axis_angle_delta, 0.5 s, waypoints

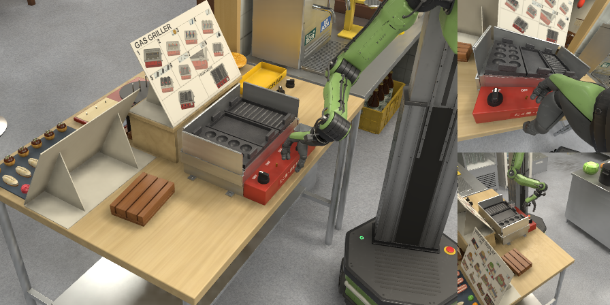R 325 -486 924, 14 -21 -97, -79 -61 2, 52, tips 15 14 124, 24 80 125, 6 80 125, -10 41 66. Base. Camera 1734 -398 2008, -78 -16 -60, -20 98 0

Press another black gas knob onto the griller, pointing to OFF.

position: -9.3 14.0 -0.6; rotation: 0.67 -0.71 0.23 13.5; gripper: 5.2; thumb: 0.0 0.0 0.0; index: 0.0 0.0 0.0; middle: 0.0 0.0 0.0; ring: 0.0 0.0 0.0
base: 0.0 0.0 0.0
